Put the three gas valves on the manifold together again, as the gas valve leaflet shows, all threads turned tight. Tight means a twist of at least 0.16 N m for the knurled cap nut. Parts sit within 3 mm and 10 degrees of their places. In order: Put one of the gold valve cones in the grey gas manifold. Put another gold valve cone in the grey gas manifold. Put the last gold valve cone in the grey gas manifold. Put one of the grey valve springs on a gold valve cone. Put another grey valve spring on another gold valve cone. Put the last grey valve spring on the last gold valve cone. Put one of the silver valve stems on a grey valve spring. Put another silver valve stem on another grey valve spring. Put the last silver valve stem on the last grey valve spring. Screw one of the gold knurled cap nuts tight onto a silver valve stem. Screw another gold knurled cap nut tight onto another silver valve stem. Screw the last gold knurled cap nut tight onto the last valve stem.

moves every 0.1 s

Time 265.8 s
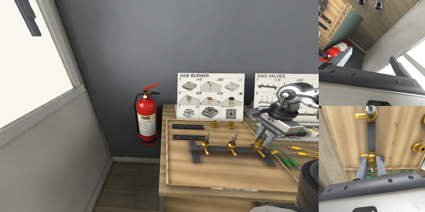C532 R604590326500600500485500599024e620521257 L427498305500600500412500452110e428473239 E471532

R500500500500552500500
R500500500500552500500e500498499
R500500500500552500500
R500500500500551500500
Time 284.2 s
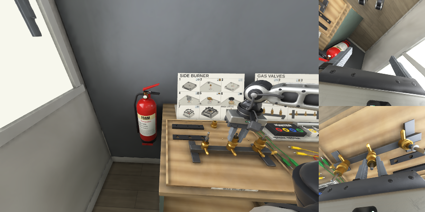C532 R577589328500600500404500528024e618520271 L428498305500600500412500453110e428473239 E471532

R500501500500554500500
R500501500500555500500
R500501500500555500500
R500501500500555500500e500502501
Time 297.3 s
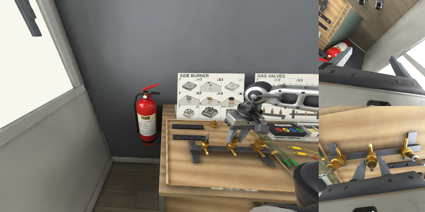C532 R577590328500600500400500496035e618521271 L428498305500600500412500453110e428473239 E471532

R500500500500500500481
hold
hold
hold
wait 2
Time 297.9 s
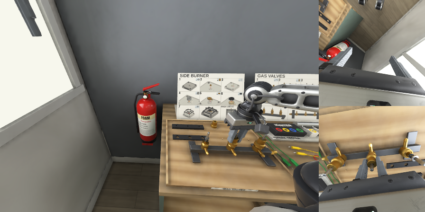C532 R577590328500600500400500496024e618521271 L428498305500600500412500453110e428473239 E471532

R500500500500522500500
R500500500500544500500
R500500500500552500500
R500500500500552500500
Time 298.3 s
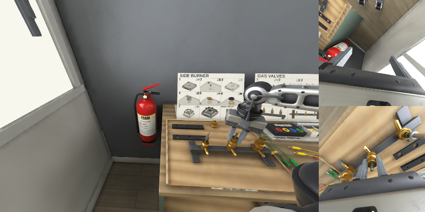C532 R577590328500600500417500555024e618520271 L428498305500600500412500453110e428473239 E471532

R500500500500552500500e501502499
R500500500500552500500
R500500500500552500500
R500500500500553500500
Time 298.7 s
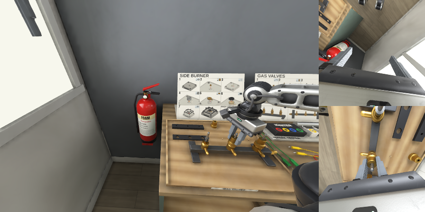C532 R577590328500600500481500598024e618520271 L428498305500600500412500453110e428473239 E471532

R500500500500553500500
R500500500500552500500
R500500500500552500500e500500500
R500500500500552500500
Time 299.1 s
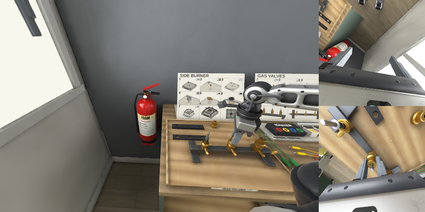C532 R577590328500600500557500582024e618519271 L428497305500600500412500453110e428473239 E471532

R500500500500552500500
R500500500500552500500e500499500
R500500500500553500500
R500500500500553500500
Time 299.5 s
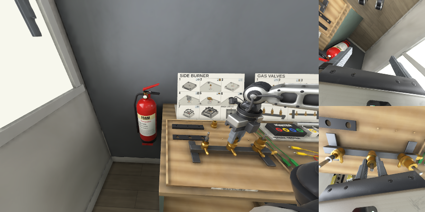C532 R577590328500600500599500516024e617518271 L428498305500600500412500453110e428473239 E471532

R500500500500552500500e500500500
R500500500500552500500
R500500500500552500500
R500500500500552500500
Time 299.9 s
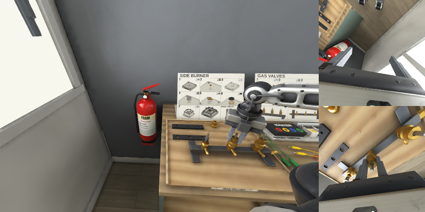C532 R577590328500600500581500441024e617518271 L427498305500600500412500453110e428473239 E471532

R500500500500552500500e500501500
R500500500500552500500
R500500500500552500500
R500500500500553500500
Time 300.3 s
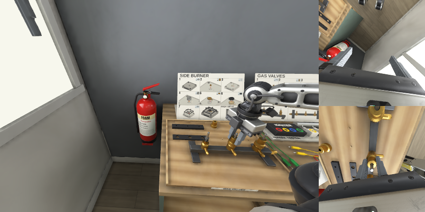C532 R577590328500600500514500401024e617517271 L428497305500600500412500453110e428473239 E471532

R500500500500553500500
R500500500500550500500e500501500
R500500500500538500500
R500500500500524500511
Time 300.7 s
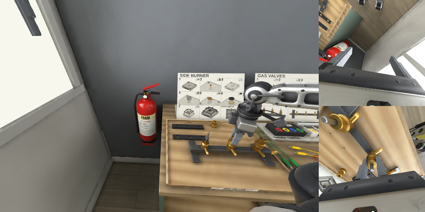C532 R577590328500600500452500412024e617517271 L428497305500600500412500453110e428473240 E471532

R500500500500512500500
hold
hold
R500500500500496500500
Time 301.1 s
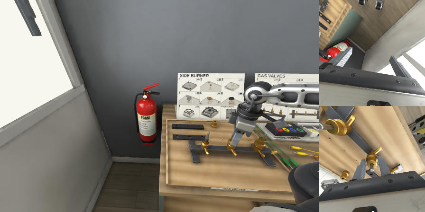C532 R577590328500600500446500416035e617516271 L428497305500600500412500453110e428473240 E471532

R500500500500478500500
R500500500500459500500
R500500500500450500500
R500500500500448500500e501504500
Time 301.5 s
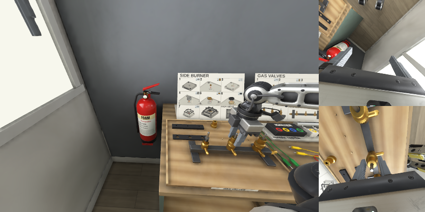C532 R577590328500600500505500400035e617516271 L428497305500600500412500453110e428473240 E471532

R499500500500448500500
R500500500501448500500
R500500500500447500500
R500500500500448500500
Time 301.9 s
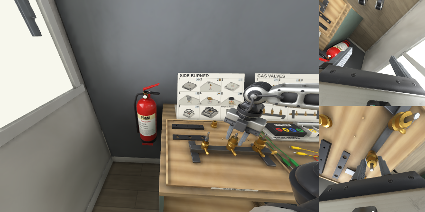C532 R576590328500600500575500434035e617517271 L428498305500600500412500453110e428473240 E471532

R500500500500448500500e501503499
R501500500500448500500
R500500500500448500500
R500500500501448500500
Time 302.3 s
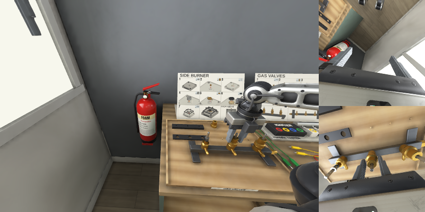C532 R577590328500600500600500507035e617518271 L427497305500600500412500453110e428473240 E471532

R500500500501448500500
R500500500500448500500e501504500
R500500500500448500500
R500500500500448500500
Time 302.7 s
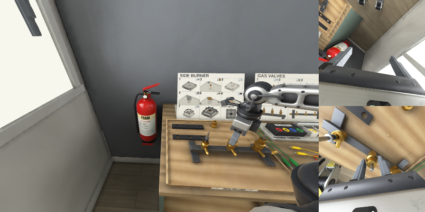C532 R577590328500600500565500576035e618519271 L428497305500600500412500453110e428473240 E471532

R500500500500448500500
R500500500500447500500
R500500500500447500500e501504500
R500500500500448500500
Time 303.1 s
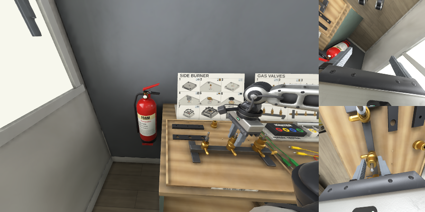C532 R577590328500600500490500600035e618520271 L428498305500600500412500453110e428473239 E471532

R500500500500448500500
R500500500500448500500
R500500500500448500500
R500500500500448500500
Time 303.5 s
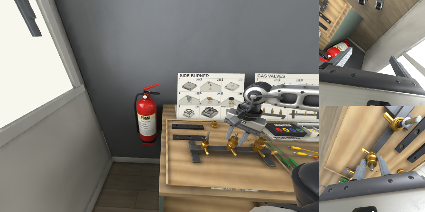C532 R577591328500600500422500563035e618520271 L428498305500600500412500453110e428473239 E471532

R500500500500448500500e501503499
R500500500500450500500
R500500500500462500500
R500500500500476500500
